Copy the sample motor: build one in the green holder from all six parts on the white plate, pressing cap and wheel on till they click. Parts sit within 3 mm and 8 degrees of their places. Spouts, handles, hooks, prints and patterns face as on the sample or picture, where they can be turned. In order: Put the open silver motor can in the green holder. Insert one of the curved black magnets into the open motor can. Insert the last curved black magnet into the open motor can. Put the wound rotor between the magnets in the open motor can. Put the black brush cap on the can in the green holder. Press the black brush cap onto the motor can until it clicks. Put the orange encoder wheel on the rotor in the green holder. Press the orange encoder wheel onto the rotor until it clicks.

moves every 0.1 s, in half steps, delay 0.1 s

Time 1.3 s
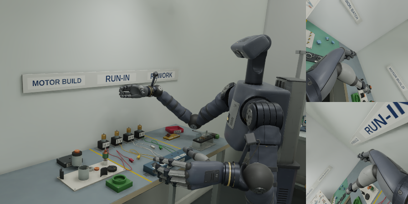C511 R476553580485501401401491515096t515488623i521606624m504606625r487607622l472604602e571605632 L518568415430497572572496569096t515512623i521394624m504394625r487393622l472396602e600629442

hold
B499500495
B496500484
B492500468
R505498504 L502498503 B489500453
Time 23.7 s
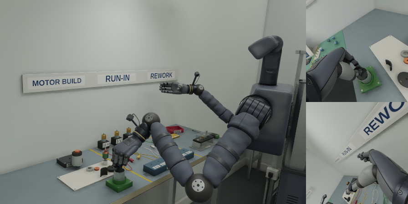C511 R528553632445501417417491555096t515488623i521606624m504606625r487607622l472604602e636605640 L472613482479598506568510573000t515463624i517447625m506455562r490457556l478458551e546609446

Lt500503500i500496500
Lt500504500i500495500
Lt500504500i499494500m500501505r500502504l501502502
Lm500501504l501503503
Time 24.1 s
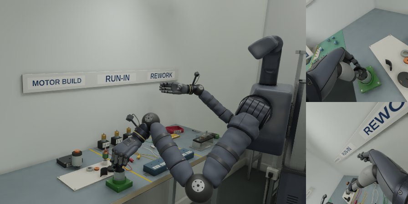C511 R528553632445501417417491555096t515488623i521606624m504606625r487607622l472604602e636605640 L472613482480598506568510573003t515467624i517442625m506455563r490457556l478459551e546609446

Lt500501500m500501507r500502507l500501504
L499500498503498501500m500500504r500500504l500501503
L501500497509498504500m500499504r500500502
L501506495517498509500m500500502r500500502l501500502
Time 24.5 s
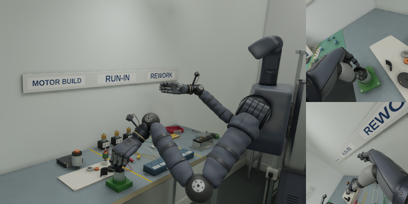C511 R528553632445501417417491555096t515488623i521606624m504606625r487607622l472604602e636605640 L472613482478597509567508574005t515468624i516439625m507456570r490459562l478461556e547610446

L501514495522496510500m500500502r500500502l501500502
L501518495524496509500m500500502r500500502
L501520495519496508500m500500502r500500502l500500502
L501514497510498506500
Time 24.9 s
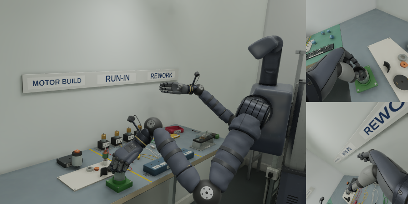C511 R528553632445501417417491555096t515488623i521606624m504606625r487607622l472604602e636605640 L472617482472593523565501576005t515468624i516439625m507456573r490459565l479461558e554614444

Lm500500501l500500502
Lm500501501r500501501
hold
Lt500496500i500503500
L500500500
L498502501t500496500i500504500
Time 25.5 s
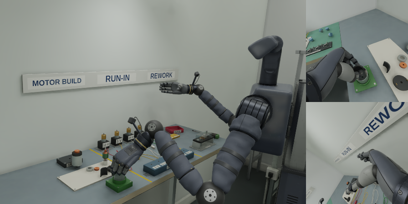C511 R528553632445501417417491555096t515488623i521606624m504606625r487607622l472604602e636605640 L472617482470592525564500577003t515466624i516441625m507457574r490460566l478461560e555615444

L498502501502500499500i500504500
Lt500501500i500504500
Lt500498499i500501499
Lt501492498i501505498m500500499r500500498l501500499
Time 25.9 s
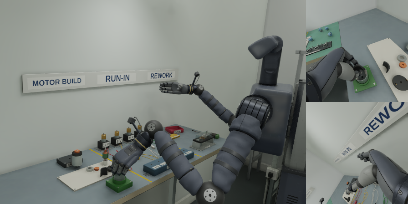C511 R528553632445501417417491555096t515488623i521606624m504606625r487607622l472604602e636605640 L472617482471592525564500576000t515466625i516444626m507457574r490460566l478461560e555615444

Lt501486496i501509496m500500497r500500497l501500497
Lt501485495i502512495r500500497
Li502512495m500500497r500500497l501500497
Li502512495m500500497r500500497l501500497
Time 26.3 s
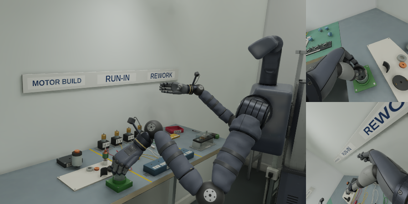C511 R528553632445501417417491555096t515488623i521606624m504606625r487607622l472604602e636605640 L472617482471592525564499576000t515462624i516444625m507457571r490460563l479461557e555615444

Lt502489496m500500497r500500497
Li502512496m500500497r500500497l500500498
Lm500500497r500499497l500500498
Lm500500497l500499498
